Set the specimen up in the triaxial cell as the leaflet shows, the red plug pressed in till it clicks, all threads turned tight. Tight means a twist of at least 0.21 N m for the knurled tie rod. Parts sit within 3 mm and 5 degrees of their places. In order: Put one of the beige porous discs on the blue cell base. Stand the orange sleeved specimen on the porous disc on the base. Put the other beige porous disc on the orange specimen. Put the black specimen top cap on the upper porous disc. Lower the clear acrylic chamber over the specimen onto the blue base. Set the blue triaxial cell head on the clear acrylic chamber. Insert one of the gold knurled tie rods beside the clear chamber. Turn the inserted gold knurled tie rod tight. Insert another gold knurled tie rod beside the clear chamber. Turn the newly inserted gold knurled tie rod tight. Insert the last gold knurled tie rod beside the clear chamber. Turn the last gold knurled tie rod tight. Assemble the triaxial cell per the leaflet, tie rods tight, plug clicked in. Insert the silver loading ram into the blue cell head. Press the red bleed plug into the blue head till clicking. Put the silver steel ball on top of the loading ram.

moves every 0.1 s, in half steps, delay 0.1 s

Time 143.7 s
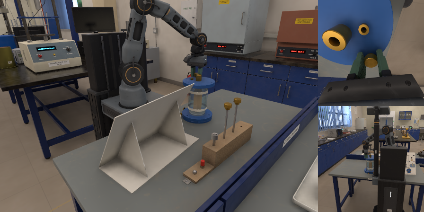C523 R550574523498600499421499562027e481481499

R498500496500528500500
R500500500
R500500502500500500500
hold
hold
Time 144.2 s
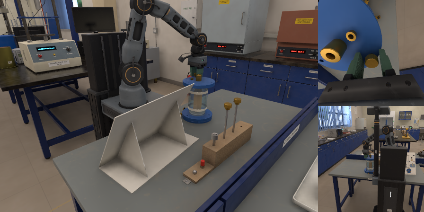C523 R550574523498600499444500583036e481481499

hold
R500500500500456500500
R500500500500414500500
R500500500500398500500
R500500500500396500500
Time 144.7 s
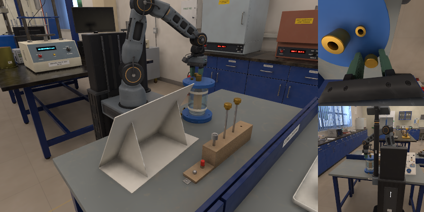C523 R550574523498600499416499554036e482481499

R500500500500394500500
R500500500500394500500
R500500498500394500500
R500500498500394500500
R500500500502394500500
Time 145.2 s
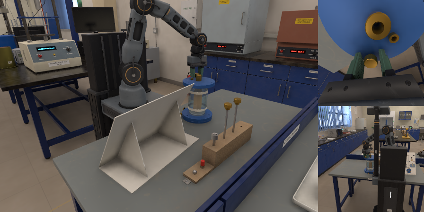C523 R550574523498600498408497461036e481481499

R500500500500396500500
R500498500500396500500
R500498500500394500500
R500500500500394500500
R500500500500394500500
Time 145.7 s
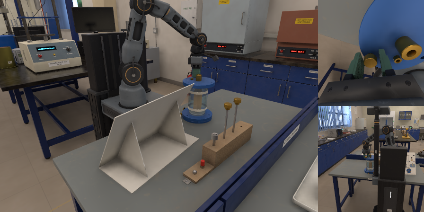C523 R550574523498600499471498404036e481481499

R500500500500394500500
R500500500500394500500
R500500500500396500500
R500500500500396500500
R500500500500394500500
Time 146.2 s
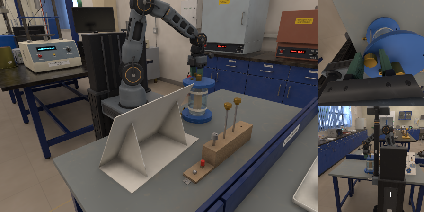C523 R550574523498600499570501429036e481481499

R500500500500394500500
R500500500500394500500
R500500500500394500500
R500500498500394500500
R500500498500396500500
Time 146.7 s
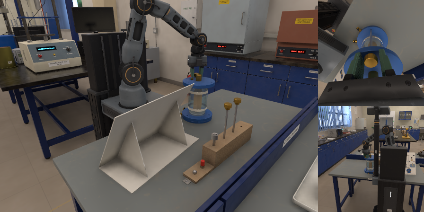C523 R550574523498600499598502518036e482481499

R498500500500394500500
R498500500500394500487
R500500500500396500500
R500500500500402500500
R500500500500436500500
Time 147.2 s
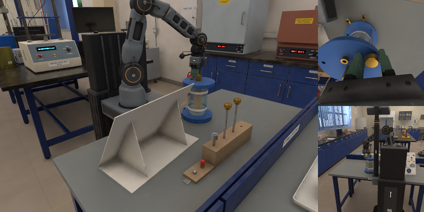C523 R550574523497600499541502591036e482481499

R500498500500476500500
hold
R498498498500508500500
R498498498500546500494
R498498498500586500500
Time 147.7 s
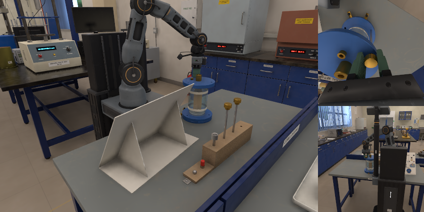C523 R550574523497600499528502596028e482481499

R498498498500606500500
R498498498500608500500
R498498498500610500500
R500498498500610500500
R500498498500610500500
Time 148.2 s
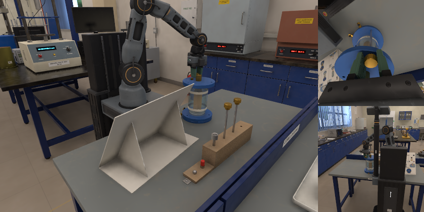C523 R550574523498600499594502533027e482481499

R500498498500610500500
R500498498498612500500
R500498498498612500500
R500498498500610500500
R500498498500608500500
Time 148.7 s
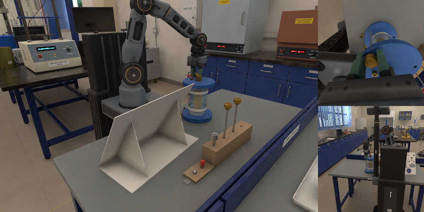C523 R550574523498600499579501439027e482481499

R500498498500610500500
R500498498500608500500
R500498498500608500500
R500498498500608500500
R500498498498610500500
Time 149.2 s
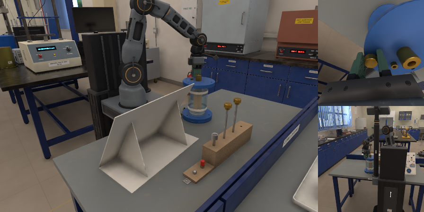C523 R550574523498600499493499400027e482481499

R500498496498610500500
R500498496500610500500
R500498496500608500500
R500498496500608500500
R500498496500608500500
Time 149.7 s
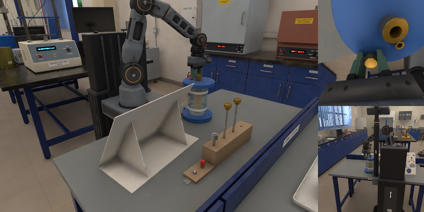C523 R550574523498600499418498444027e482481499

R500498496500610500500
R500498496500608500500
R500498496500608502500
R498498496500602502500
R498498496500566500500
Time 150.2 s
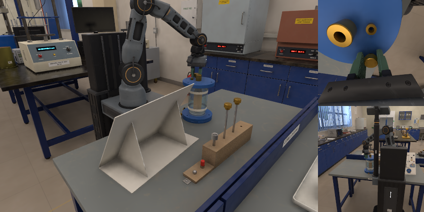C523 R550574523498600499411498545027e482481499

hold
hold
hold
R500500498500500500500
hold
hold
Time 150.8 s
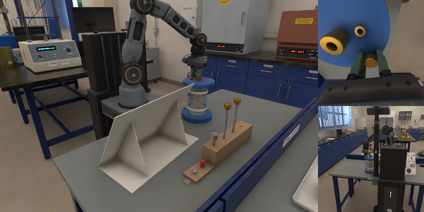C523 R550574523498600499421499562027e482481499

hold
R500500500
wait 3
R500500498500500500512
hold
R498498498500502502500
hold
R500500498
hold
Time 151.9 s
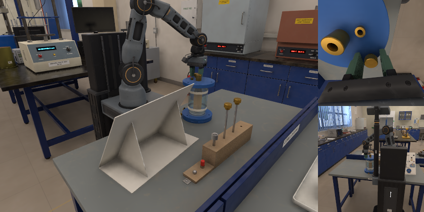C523 R550574523497600499422498562039e482481499

hold
hold
R500478500498500500503
R500456498498498500505
R503448488500490500500
R506454472500482500500
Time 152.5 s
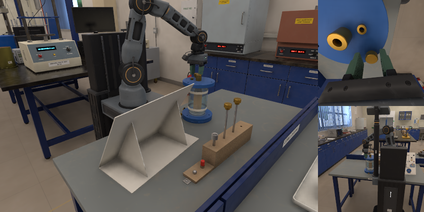C523 R550570523497600498422499562039e480481498

R511468455500472500500
R514482443500466500500
R517490433500464500500
R519494427500464500500
R516496435500464500500
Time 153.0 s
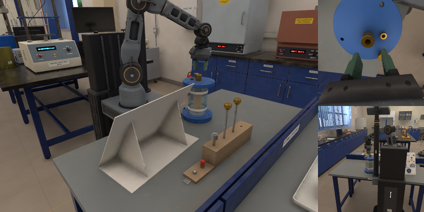C523 R553562512498600499410498543044e477480495

R511498451500464500500
R511500457500464500500
R511500453498462500500
R514500449498462500500
R514500449500464500500
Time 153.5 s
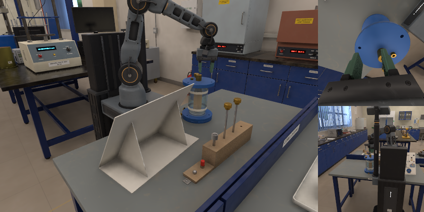C523 R557561497497600500401497511044e479481493

R514500447500464500500
R514500445500464500500
R514500443500464500500
R514500443500462500500
R514500443498462500500
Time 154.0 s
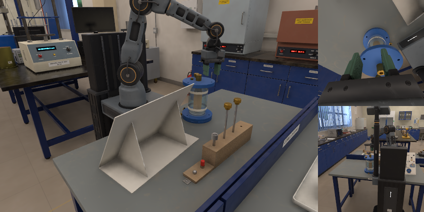C523 R561561482497600500403497474044e483482490

R514500445498464500500
R514500445500464500500
R514500443500464500503
R516500441500462500500
R516500443500462500500
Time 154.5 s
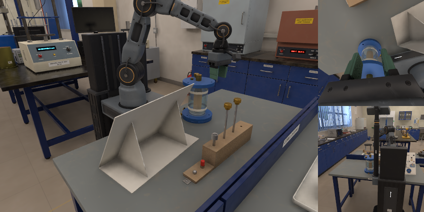C523 R564561468497600500416498446044e488483486

R514500445500464498500
R514500445500464498500
R514500443498464500500
R514500443498464500500
R514500443500464500500
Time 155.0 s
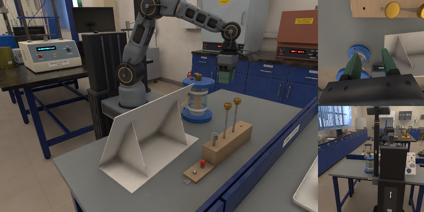C523 R569561452498600500442499419047e494486480

R514500445500464500500
R514502445500464500500
R514504447498464500500
R511512455498468500500
R511524463500474500500
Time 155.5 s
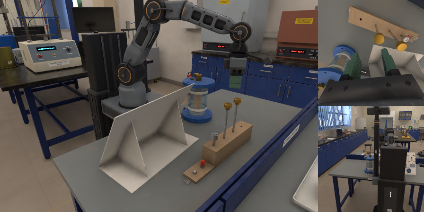C523 R573562437498600501472500404047e501491474

R507532478500486500500
R503534488
R500522496
hold
hold
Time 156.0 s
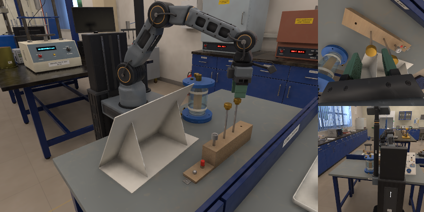C523 R575569431498600500484500401047e504495470

hold
R500516502
R500534500
R500540500
R500532500
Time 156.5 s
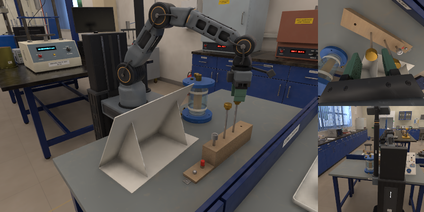C523 R575572431498600500484500401047e505495469

R500518500
R500508500
hold
R500500500500500500460
R500498500500500500460
R500500500500500500460
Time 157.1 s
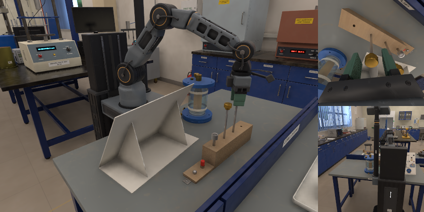C523 R575577431498600500484500401047e506496469

hold
R500500500500500500460
R500500500500500500467
hold
hold
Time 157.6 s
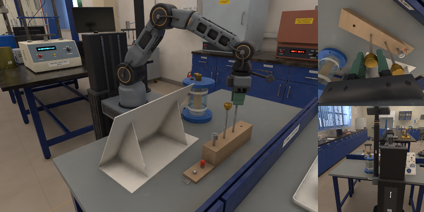C523 R575577431498600500484500401027e506496469

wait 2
R500476500
R500454500
R500434500
R500428500
R500424500
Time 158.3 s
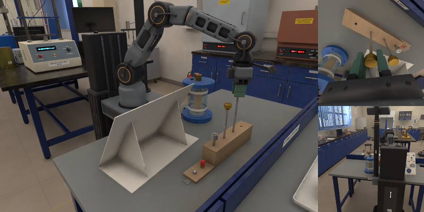C523 R575569431498600500484500401027e504495470

R498426502500498500500
R491436513500490500500
R484448527500480498500
R477458541500472500500
R471464550500466500500
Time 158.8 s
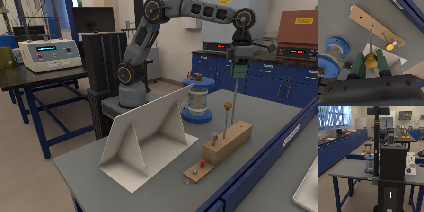C523 R573550435499600500494500400027e499490473

R468466554502462500500
R468464554502462500500
R470464554500462500500
R468464554500460500500
R466464554500462500500
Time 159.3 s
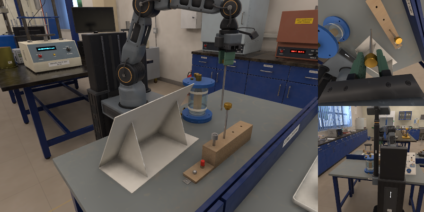C523 R564541449499600500529501404027e488484482

R468466554500462500500
R470466554500462502500
R468464554500462502500
R468464552500462500500
R468464552502462500500
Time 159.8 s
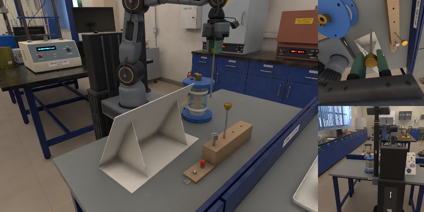C523 R555532464498600500561501420027e476480489

R470466552502464500500
R470466552500462500500
R471468550500462500500
R473470546500462500500
R475476542500462500500
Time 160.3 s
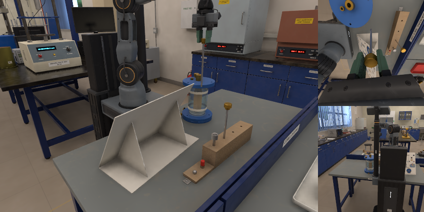C523 R547523477498600500584501446027e466479493

R475478542500462500500
R468474556500464500500
R461474568500466500500
R464490562502468500500
R473508546502472500500
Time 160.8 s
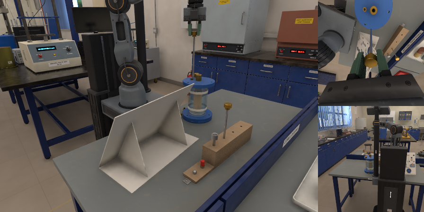C523 R539517492499600499597501477027e456480493

R486524527500482500500
R493532514
R496522504
hold
R500500500
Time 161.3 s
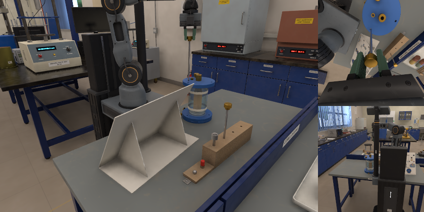C523 R535522497499600499599501488027e452480492

hold
hold
R498502498
R496508498
R498510500
R500508500
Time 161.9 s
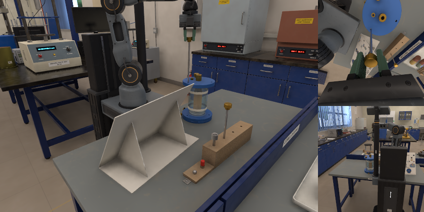C523 R535524497499600499599501488027e451480492

R500508500
R498508500
hold
R500500500
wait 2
R500520500
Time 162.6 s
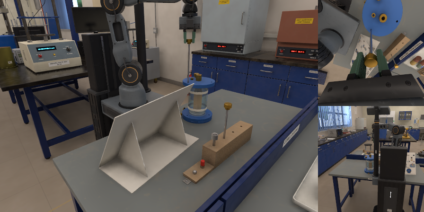C523 R535525497499600499599501488027e451480492

R502544502500500502500
R502564502
R500576500
R500586500
R500596500
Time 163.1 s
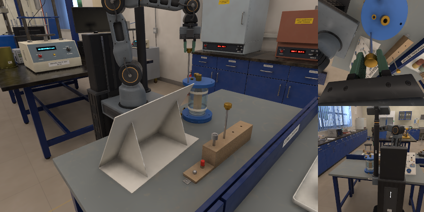C523 R535538497498600499599502488027e452480492

R500600498
R500598498
R500586498
R500570500
R498544500
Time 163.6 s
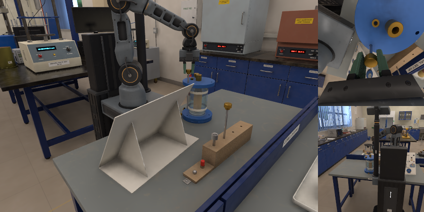C523 R535564497498600499599502488027e459479493

R498526500
R500516500
R500514500
R500508500
hold
